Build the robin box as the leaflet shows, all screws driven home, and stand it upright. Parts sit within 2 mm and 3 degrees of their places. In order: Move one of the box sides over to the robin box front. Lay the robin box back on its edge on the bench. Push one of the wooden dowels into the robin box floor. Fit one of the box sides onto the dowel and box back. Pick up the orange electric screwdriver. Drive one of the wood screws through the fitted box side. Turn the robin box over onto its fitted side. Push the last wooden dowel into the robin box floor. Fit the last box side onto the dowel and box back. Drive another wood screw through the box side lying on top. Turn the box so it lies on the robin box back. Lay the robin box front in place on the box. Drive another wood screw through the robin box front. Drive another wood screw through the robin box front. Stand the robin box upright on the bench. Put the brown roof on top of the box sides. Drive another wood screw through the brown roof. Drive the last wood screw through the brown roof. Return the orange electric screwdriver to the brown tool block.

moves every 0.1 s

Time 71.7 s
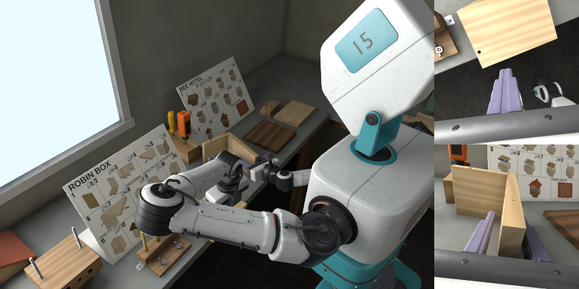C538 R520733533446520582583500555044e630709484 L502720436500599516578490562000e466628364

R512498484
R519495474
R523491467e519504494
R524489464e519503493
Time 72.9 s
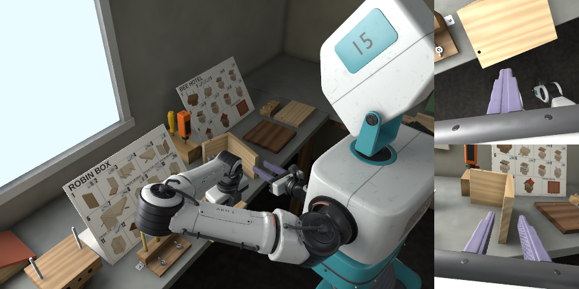C538 R537727507446521582583500555044e644712477 L502720436500599516578490562000e466628364

R523496498501503491500
R532497507500507487500
R535497520499511485487e503495505
R529499537496513487500e498493511
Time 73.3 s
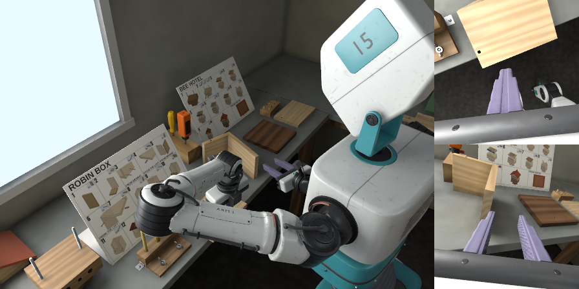C538 R550725511459530586587485547044e648711478 L502720436500599516578490562000e466628364

R521501551493513491482e495491515
R516502556492512495500e496489517
R513501556492511498500e498493510
R513501556492509500500e498502497
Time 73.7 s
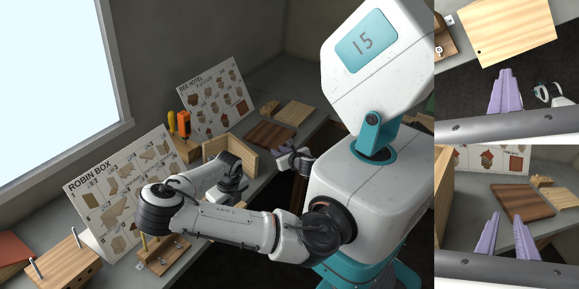C538 R558726535478543588593481532026e646707484 L502720436500599516578490562000e466628364

R513501556491508501500e495510488
R515500555491507502500e489512486
R516499555492506502500e477517479
R517499555493506502500e458521471
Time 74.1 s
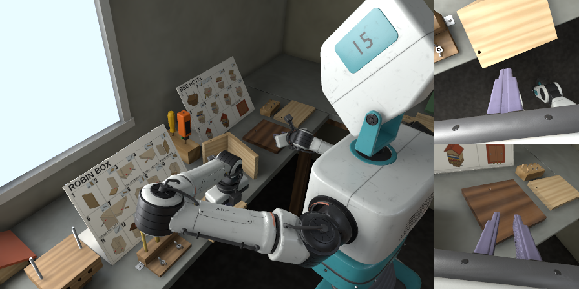C538 R565725560486554583596488524026e640712478 L502720436500599516578490562000e466628364

R519500554492506502500e445515474
R521500554492506503500e441502488
R521499553493506503500e446490504
R521499550493505502500e455480517
